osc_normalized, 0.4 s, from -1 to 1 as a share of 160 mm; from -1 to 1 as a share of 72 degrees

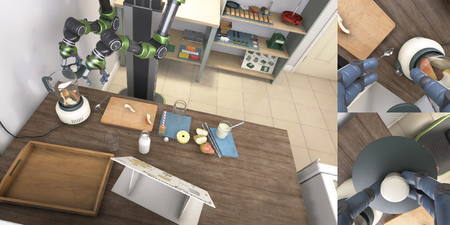R 365 -296 183, 0 0 -100, -86 50 0, 23, tips 0 -21 144, 12 18 146, -12 20 145. L 500 -101 250, 9 -9 -99, 63 -77 13, 46, tips 0 32 146, 12 -31 146, -12 -31 146. Base. Camera 1220 289 1010, -63 0 -78, -15 98 12

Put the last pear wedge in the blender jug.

[0.000, 0.000, 0.000, 0.000, 0.000, 0.000, 0.87, 0.000, 0.000, 0.000, 0.000, 0.000, 0.000, 0.000, 0.000, 0.000, -0.196, 0.447, -0.480, 0.027, 0.040, 0.088, 0.27, 0.000, 0.000, 0.000, 0.000, 0.000, 0.000, 0.000, 0.000, 0.000, 0.000, 0.000, 0.000]
